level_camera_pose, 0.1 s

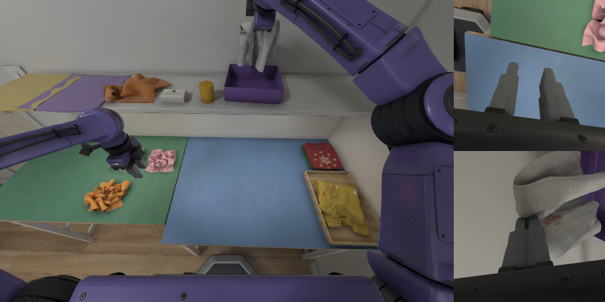R 102 100 594, 8 47 88, -4 88 -47, 3. L -308 454 291, 0 100 0, 0 0 100, 28. Base. Head 0 50. Camera 716, 0 77 64, 100 0 0
R525525399508547588496588453003 L423613323500600500500500600028 B500500500 E500500

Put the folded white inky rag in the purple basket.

R525526400508545589496589455006
